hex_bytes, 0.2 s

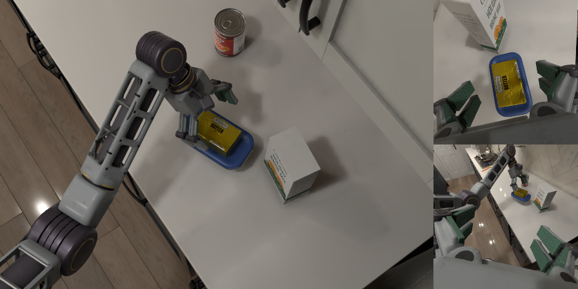R -23 970 -15, -20 54 82, 95 33 1, 112. L -7 1175 476, 43 87 -25, -51 0 -86, 112. Camera 1311, 0 94 34, 100 0 0

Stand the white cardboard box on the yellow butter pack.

8017FC80380080080000293F82D76C8D5805690000
